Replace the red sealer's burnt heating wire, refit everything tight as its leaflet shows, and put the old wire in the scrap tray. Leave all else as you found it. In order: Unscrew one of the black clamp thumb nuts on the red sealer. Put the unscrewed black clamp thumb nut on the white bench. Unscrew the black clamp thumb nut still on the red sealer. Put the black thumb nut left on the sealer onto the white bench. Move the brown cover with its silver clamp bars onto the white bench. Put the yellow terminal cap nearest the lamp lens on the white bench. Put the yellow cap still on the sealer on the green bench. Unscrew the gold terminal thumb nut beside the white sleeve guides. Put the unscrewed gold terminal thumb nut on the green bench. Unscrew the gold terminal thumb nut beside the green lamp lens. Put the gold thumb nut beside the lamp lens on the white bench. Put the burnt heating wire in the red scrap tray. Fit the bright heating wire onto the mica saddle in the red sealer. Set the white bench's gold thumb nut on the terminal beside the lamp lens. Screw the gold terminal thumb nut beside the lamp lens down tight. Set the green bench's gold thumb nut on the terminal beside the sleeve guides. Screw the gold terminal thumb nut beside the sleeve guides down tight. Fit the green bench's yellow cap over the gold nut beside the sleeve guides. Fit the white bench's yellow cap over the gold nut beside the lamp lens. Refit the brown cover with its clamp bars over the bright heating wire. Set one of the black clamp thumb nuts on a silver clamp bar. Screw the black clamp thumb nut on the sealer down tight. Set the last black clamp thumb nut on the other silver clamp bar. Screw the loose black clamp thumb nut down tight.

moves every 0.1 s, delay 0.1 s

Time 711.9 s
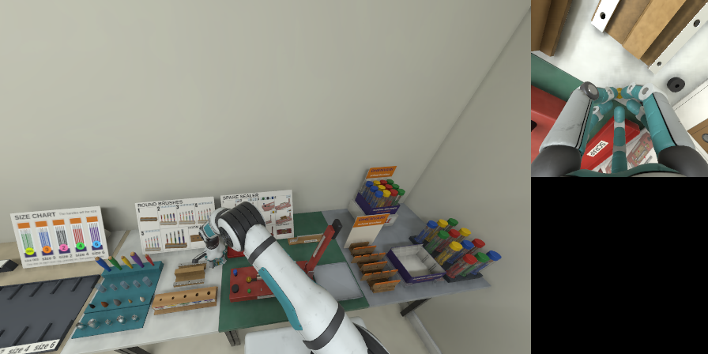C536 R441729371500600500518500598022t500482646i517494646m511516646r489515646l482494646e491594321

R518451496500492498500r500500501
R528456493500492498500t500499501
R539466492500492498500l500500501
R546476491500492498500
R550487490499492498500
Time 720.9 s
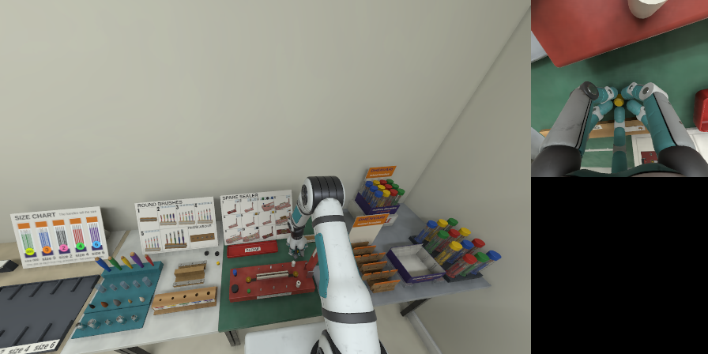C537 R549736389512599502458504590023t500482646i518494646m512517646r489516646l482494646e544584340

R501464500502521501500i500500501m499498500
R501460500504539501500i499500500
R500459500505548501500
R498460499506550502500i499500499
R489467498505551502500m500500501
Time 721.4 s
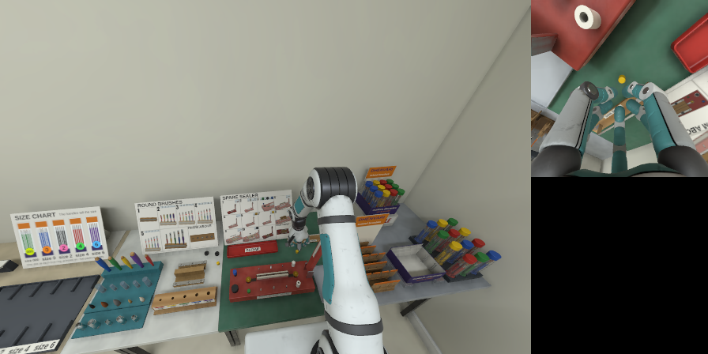C536 R549716389511599501514497599021t500482646i519494647m511515646r489516647l482495647e545571332

R479475496504550501500
R475486489504548501500
R477494480505548501500
R486499470504549501500
R497499464504550501500
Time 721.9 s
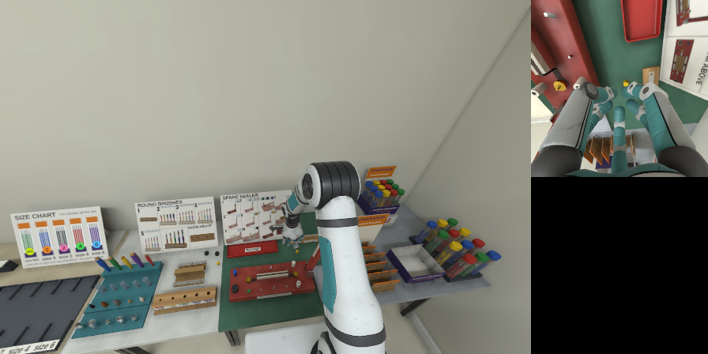C536 R538707383510599501587491549022t500482646i518494646m511515647r489515647l482495647e541563324

R505499460504551501500
R506499459505552501500
R506500459504552501500
R506500459504551501500
R505499465503544501500
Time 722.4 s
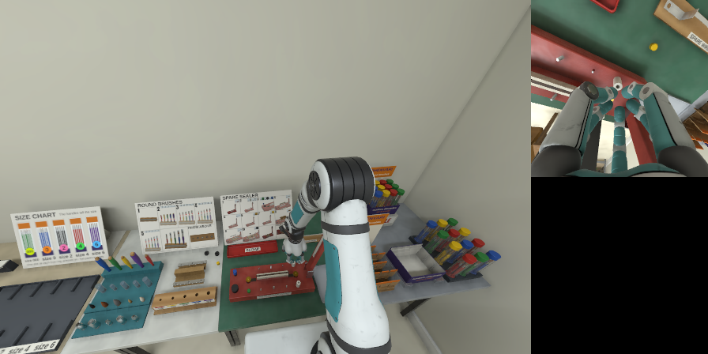C536 R540707362508600500590493457022t500482646i518494646m511515647r489515647l482495647e541555317

R504499472502534500500
R503500483501521500500
R501500493
hold
hold
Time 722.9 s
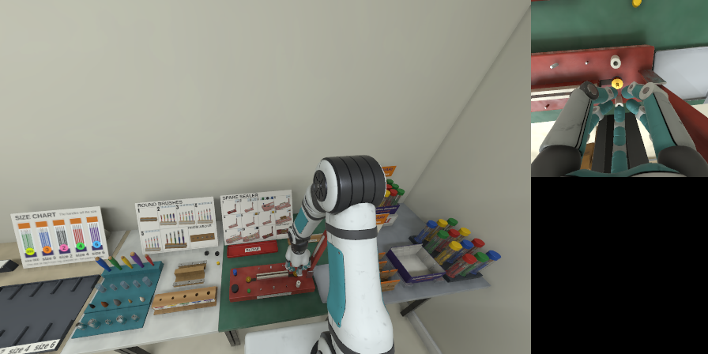C536 R541707352507600499563495423022t500482646i518494646m511515647r489515647l482495647e542552312

R501501499m499499500r501499500l502500500
R501504499t500503501i496501501m497496500r503496500l505501500
R501507499t500504500i496502500r503495499l506502499
R501509500t500505500i495502499m496495499r503495499l506502499
R501510500t500505500i494502500r503496500
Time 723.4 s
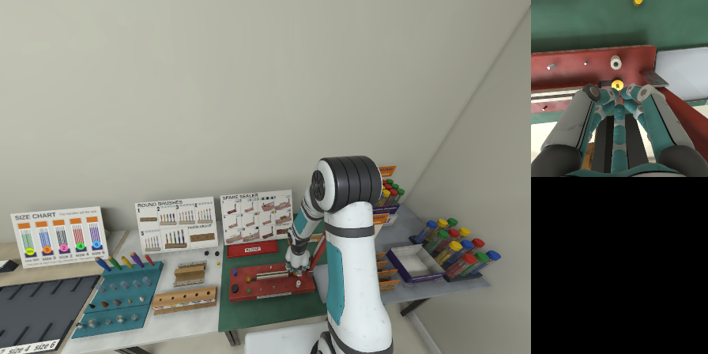C536 R541710352507600499563495423014t500485646i515495647m509512647r491512647l486496647e542553314

R501511499t500501500i498500499m499498499r501499499
R501512499t500503498i495502497m497495497r503496497l506502497
R501511499500501500500t500502500i498501500m499499500r501498500l502500500
R501510499t500502499i497501499m498498499r502498499l503501498
R501508499t500503499i496502498m498497498r503496498l504501498
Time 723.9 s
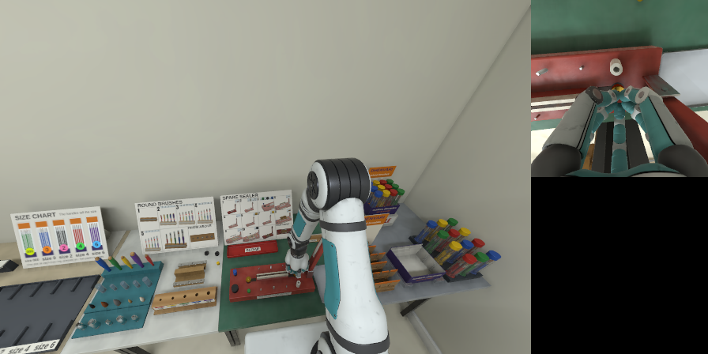C536 R542716352508600499563494423008t500488647i512496647m507509646r493510647l489496647e541557319

R501507499t500504498i495502497m497496497l505502497
R501507500
R501509500
R500511499500496500500
R501508499499478501500r503497498
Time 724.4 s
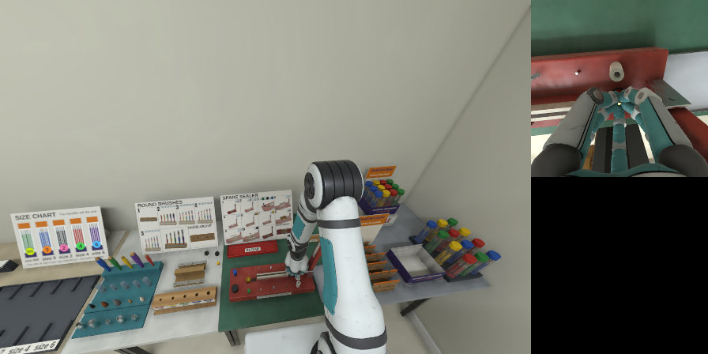C536 R541721353508600499563494423004t500490645i511497646m506509645r494508646l491498645e541561323

R501508499497459501500
R501507499496450500500m499496499
R502507499496448500500
R502507499496448500500
R502507498496447500500
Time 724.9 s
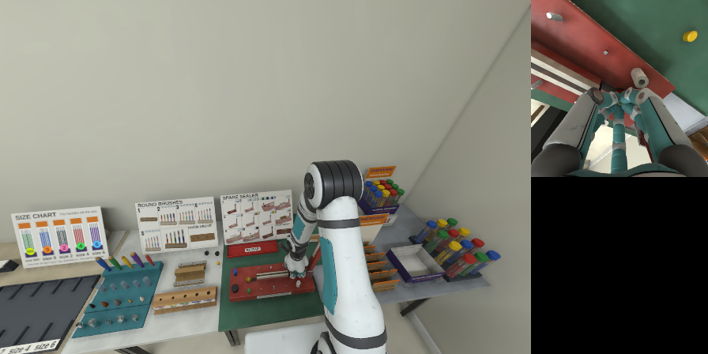C536 R541721353507600500599493490004t500491645i511498645m504509646r493508646l491498645e541561324

R502507498495447500500
R502507499495447500500
R502507499495448500500
R502507498496448500500
R503507499496447500500
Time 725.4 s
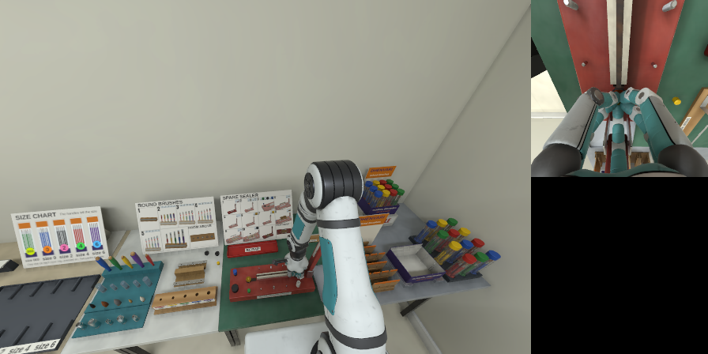C536 R541721353507600500565496576004t500491645i510498645m503509645r492507646l491495646e541561324

R503507499495447500500
R502507498495447500500
R502507498496447500500
R502507498496447499500
R502507498496447499500
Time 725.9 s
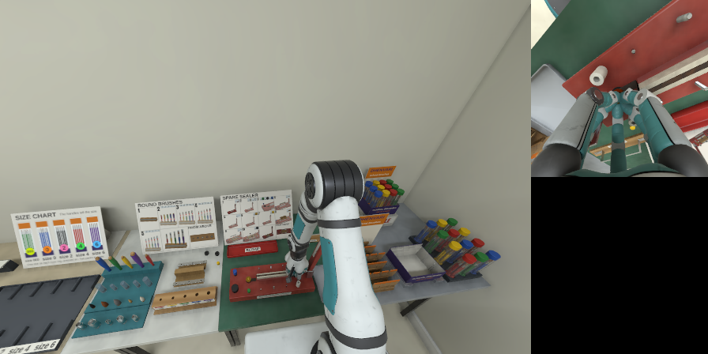C536 R541721353506600500475502597004t500490645i509498645m503509645r492506645l491494646e541561324

R503507499496447500500
R503505499496457500500
R503499499497477499500
R502496499499502499500
R501496499502527499500i496499499
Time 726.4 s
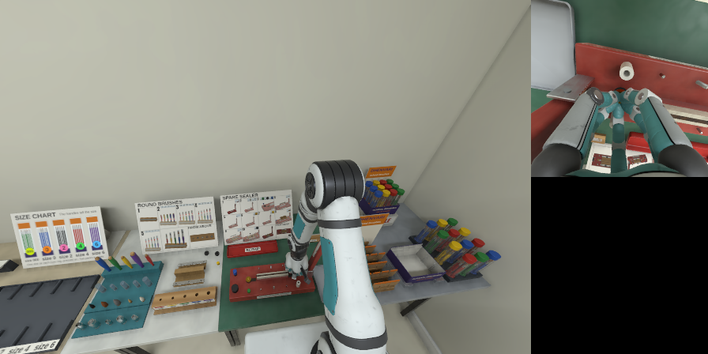C536 R541720353507600499420506560003t500490646i510498645m504509646r494506645l492497645e541561323

R501496499504544499500m498497498l502501499
R501497499504550499500t500501500m497498498
R501499499504551500500
R501500499504552500500i496502497m499498498
R501500499504552500500t500501499
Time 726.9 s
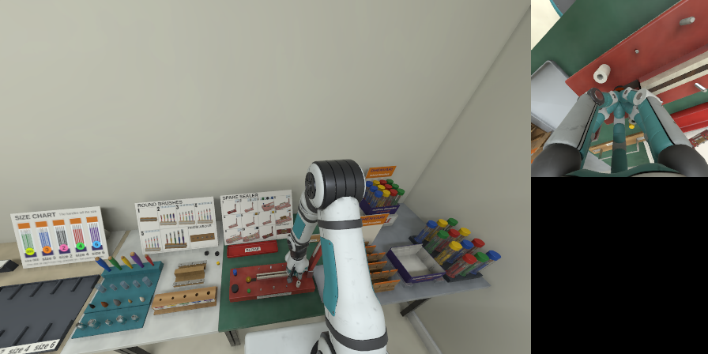C536 R541719353507600500490501600003t500490646i509496646m505508646r495507645l492497645e541560322

R501499499504552500500i497503498
R501499499504552500500l503500499
R501500499503552500500m499499500l503501499
R501500500503552500500m498499499
R501500500504552499500i498501499
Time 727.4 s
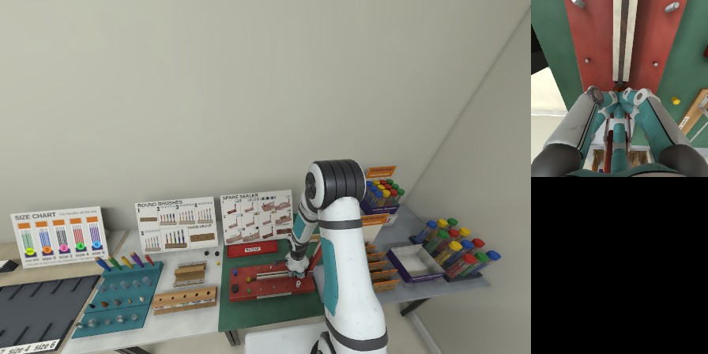C536 R541719352507600499576495564003t500490646i508497645m505507645r495507645l492498646e541560322

R501500499504551499500
R501500499504551500500
R501500500504552500500l503500498
R501500500504552499500
R501500499504552499500
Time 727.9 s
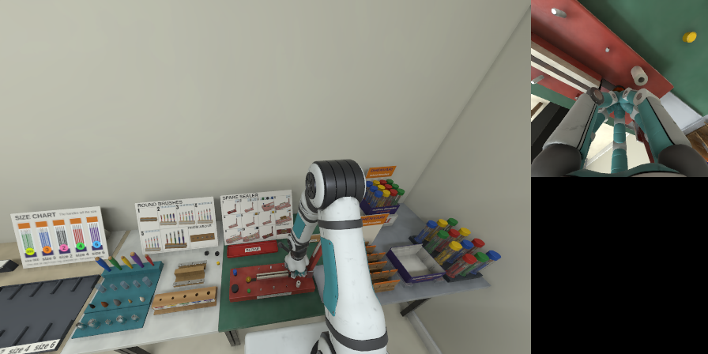C536 R541719353507600499596493474003t500490645i508496645m506507645r495507645l491498646e541560322

R501500499504551500500
R501504500503536500500
R501509500501515500500
R501509500499488500500m499499500
R501506499498464500500l503500499
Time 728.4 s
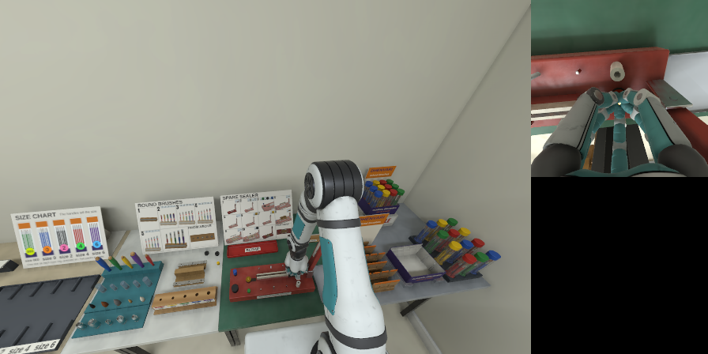C536 R541721353507600499565495424003t500491645i509497645m505508645r495508645l491498645e541561323

R501506499497451500500
R501506499496447500500
R502506499495447500500
R502506499495447500500
R502506499496446501500
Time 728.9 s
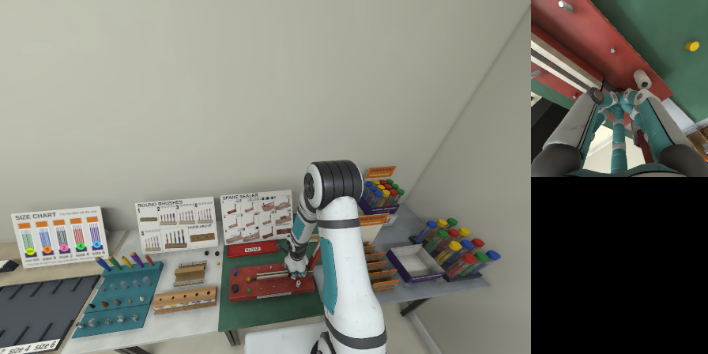C536 R541721353508600499600493502003t500491645i508498645m505508646r493507646l491497645e541561324

R502506499496446501500
R502506499496447500500
R502506499496447500500
R502506499495447500500
R502506499495447500500
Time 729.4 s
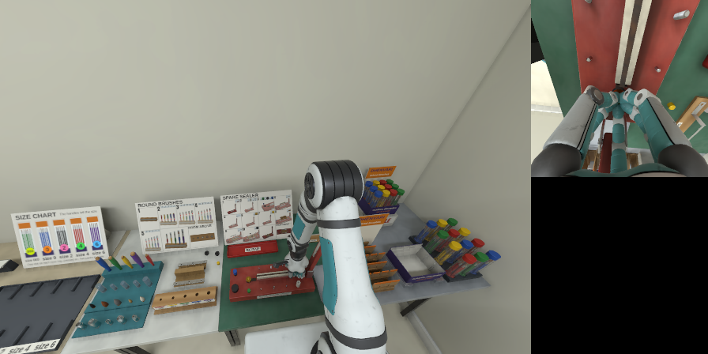C536 R541720353507600500555496584003t500491645i508498645m504508645r493507646l492495646e541561323

R502506499496446500500
R502506498496446500500
R502506498496447500500
R502506499496447500500
R502506499496446500500
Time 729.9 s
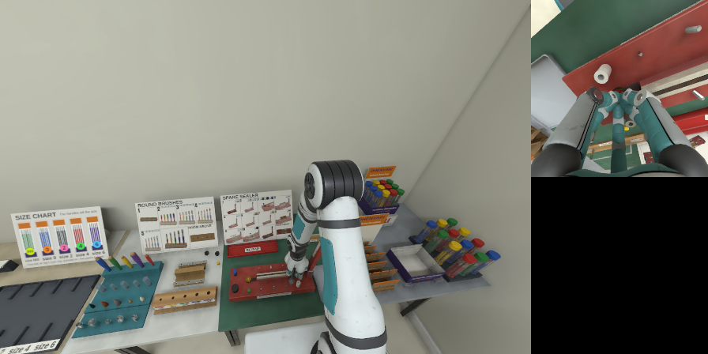C536 R541720353507600500463503593003t500490645i508498645m504508645r493507645l492494646e541561323

R502506499496451500500
R502506499497470500500m500498499
hold
hold
R502505499
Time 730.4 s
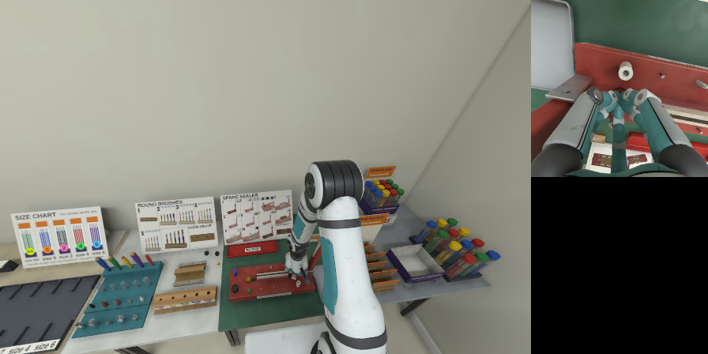C536 R541720353506600499420506559003t500490646i509498645m504508645r494506645l492495646e541561323

R502500499
R502496499500502499500
R501495499501520499500
R501496499503540500500i496499498m499497499
R501498499504550500500l502501499
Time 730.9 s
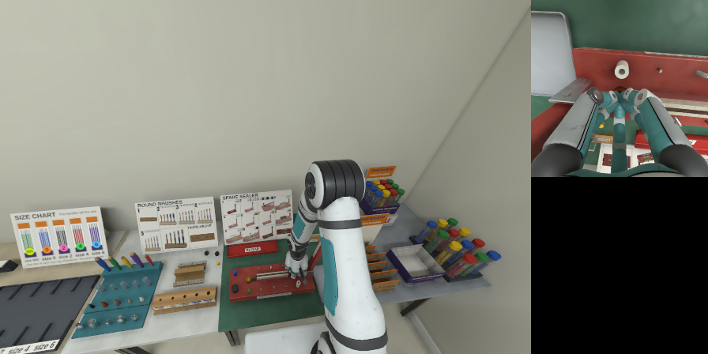C536 R541719352507600499434506575003t500490646i510498646m505508645r495507645l491497646e541560322

R501499499504552499500i497501498m498499499
R501500499504551499500m498498499
R501500499504551500500i498501499
R501500499504552500500
R501500499504552500500l503501498
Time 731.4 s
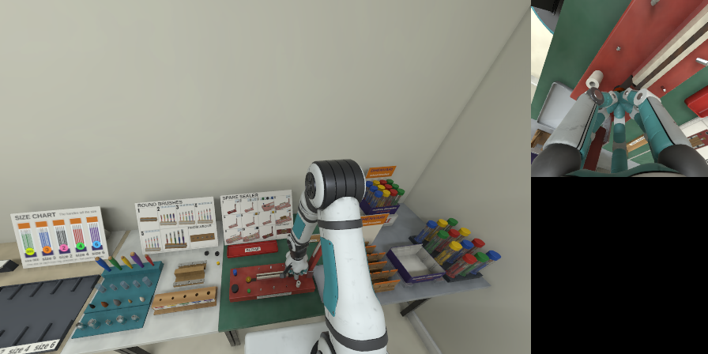C536 R541719352507600500523499597002t500490645i509497645m506507646r495507645l491497646e541560322

R501500499504552500500
R501500499504552500500
R501500499503552500500
R501500499503552500500
R501500500504552499500
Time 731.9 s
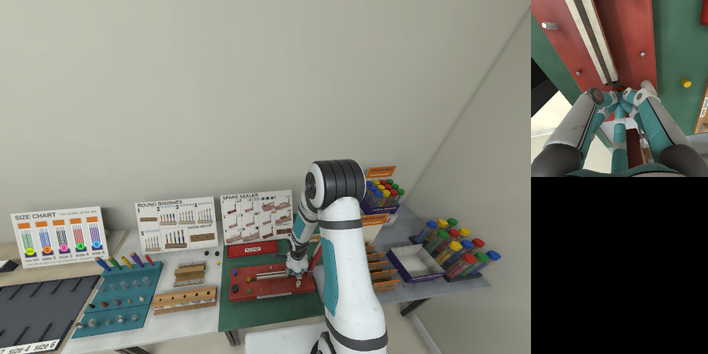C536 R541719352507600499593494536002t500490645i509497645m506506646r495507645l492497645e541560322

R501500500504551499500
R501500499504551500500
R501500499504552500500
R501500500504552499500
R500502500503542499500
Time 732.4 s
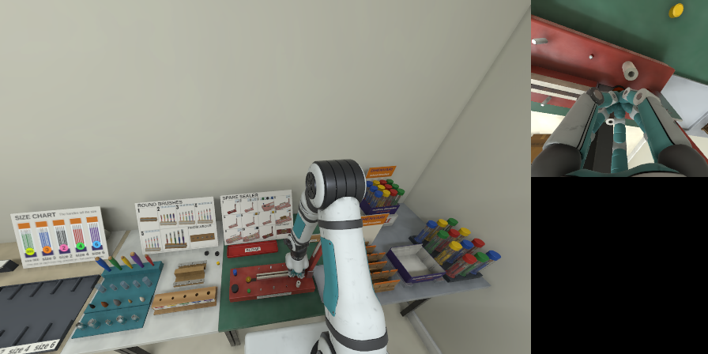C536 R542719352507600499583494444002t500490645i509497645m506507646r495507645l492497645e541560322

R500508499502522500500
R501510499500496500500
R501507500498469500500m498498498
R501506499496452501500m498498498
R501506499496447501500
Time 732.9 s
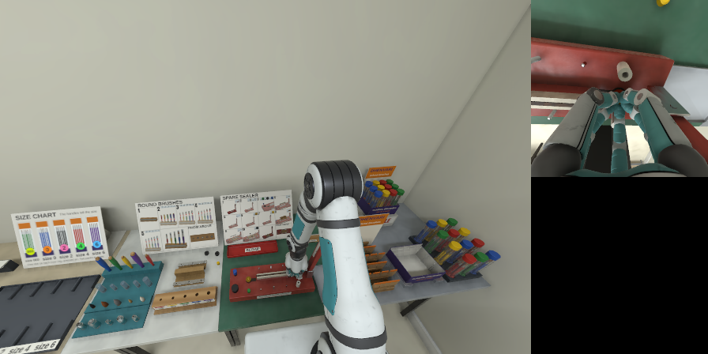C536 R541721353507600499583493444002t500491645i509498645m505508646r495508645l492498645e541561324

R502506499496447500500
R502506499496446500500
R502506499496446500500
R502506499496447500500
R502506499495447500500
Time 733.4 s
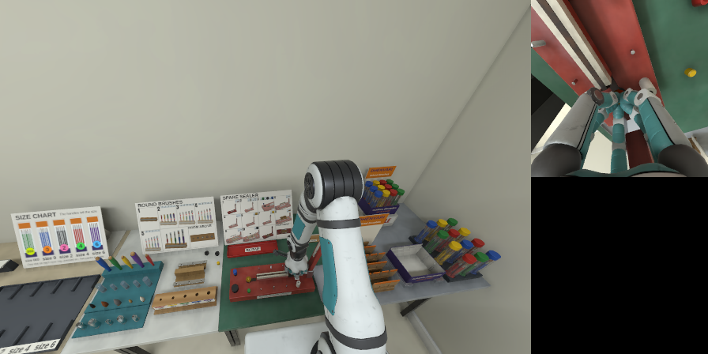C536 R541720353507600500593493537003t500492644i508498645m504508645r493507646l491497645e541561323

R502506499495447500500
R502506499495447500500
R502506499496446501500
R502506499496446501500
R502506499496447500500
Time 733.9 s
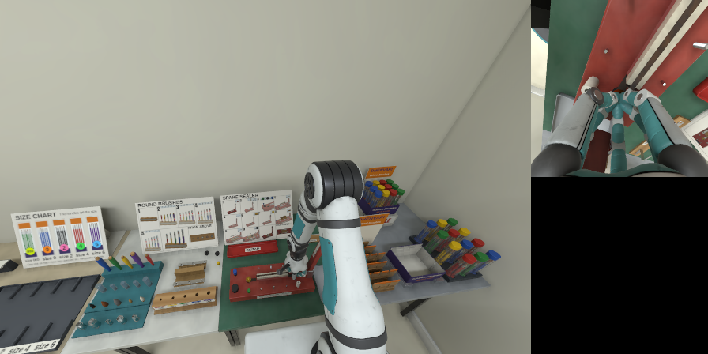C536 R541720353507600500523499597002t500491645i508499645m504508645r492506645l491495645e541561323

R502506499496447500500
R502506499496447500500
R502506499496447500500
R502506499496449500500
R502501499497465500500
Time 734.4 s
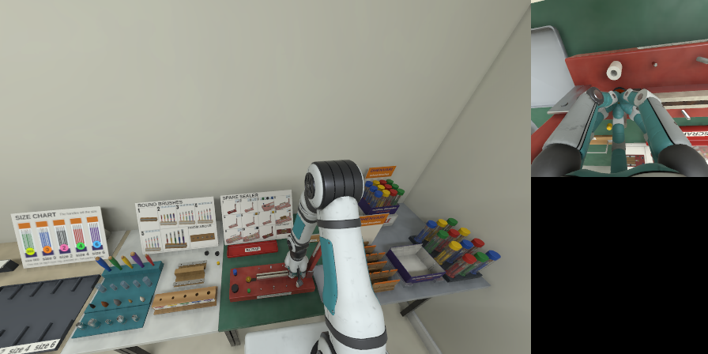C536 R541720353507600500434505575002t500490645i508499645m504508645r493506645l492495645e541561323

R502496499498488500500
R502495499501516500500
R501496499503538499500i496498498
R501498499504549499500i496500497l502500499
R501499499504552500500i497500499l503501499
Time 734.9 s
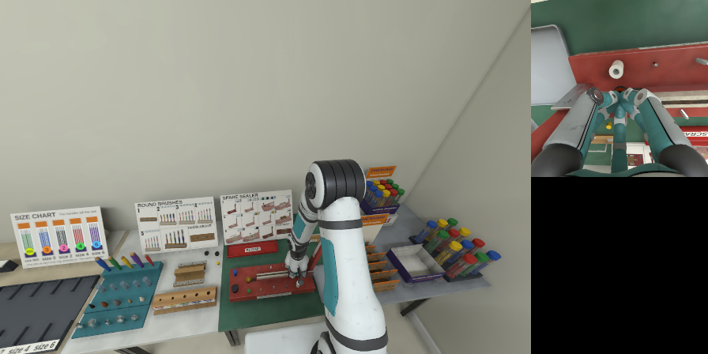C536 R541719352507600499447504585003t500490645i509497645m505507645r495507645l492497645e541560322

R501499499504552500500
R501500499503551500500i498501499
R501500499503551500500
R501500499504552499500
R501500499504552499500t500502499
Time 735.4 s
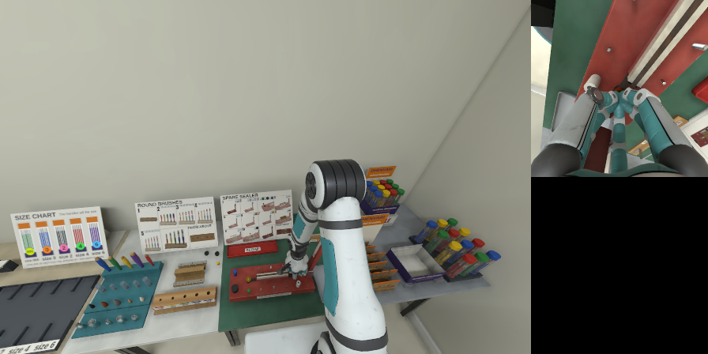C536 R541719352507600499539498592002t500490646i508496645m505507645r495507645l491498646e541560322

R501500499504552500500
R501500500504552500500
R501500500504552499500t500499501i501500501m501501501r499501501l500499500
R501500500504552499500t500501500i498501499m498499499r501498499l503502498
R501500499504552500500
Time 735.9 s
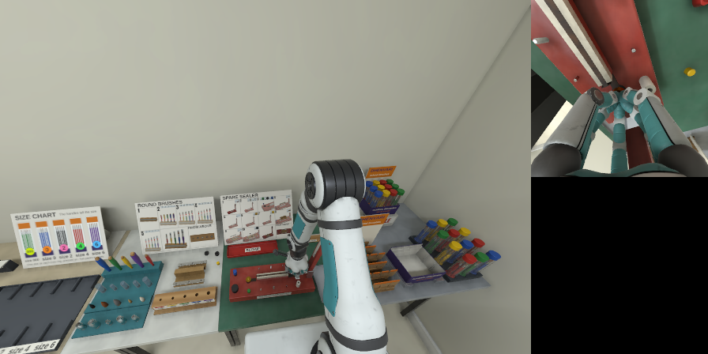C536 R541719353508600499598493520004t500490646i509496646m506507646r494508646l491497646e541560322

R501499499504551500500t500502499i497502498l504501498
R501499500504551500500r503497498
R501500500504552499500m497497498l504502498
R501502499503544499500
R501507499502524500500
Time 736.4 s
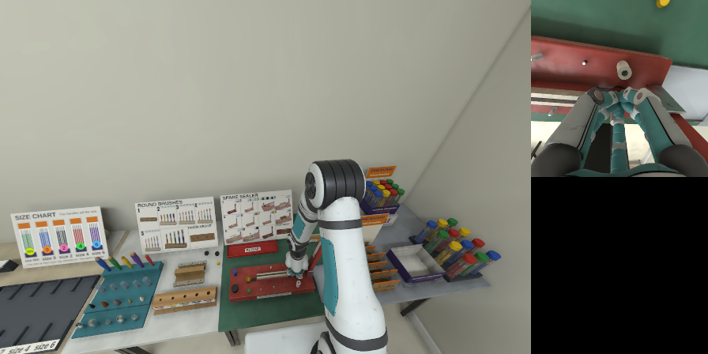C536 R541719353508600499573494431004t500490646i510496646m506508646r493507646l491497646e541560322

R501510499500499500500
R501507499498473500500
R502507499497455501500
R502507499496448501500
R502507499496447500500
